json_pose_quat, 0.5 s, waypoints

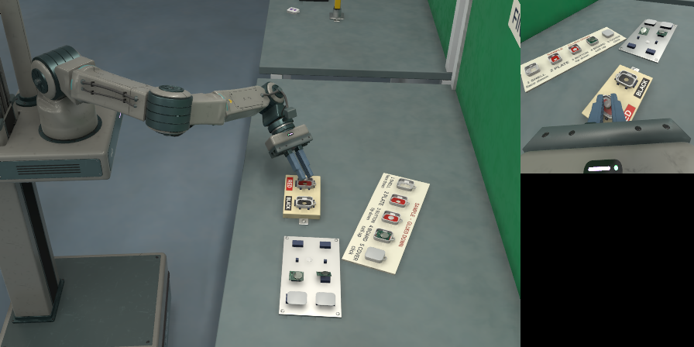R 673 -161 49, 40 -68 -61, -87 -50 0, 12. Camera 493 -1566 1101, 4 80 -60, 100 -5 0
{"arm": {"position": [0.673, -0.161, 0.049], "rotation": [0.219, 0.778, -0.449, 0.380], "gripper": 0.012}}

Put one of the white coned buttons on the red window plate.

{"arm": {"position": [0.673, -0.160, 0.036], "gripper": 0.010}}
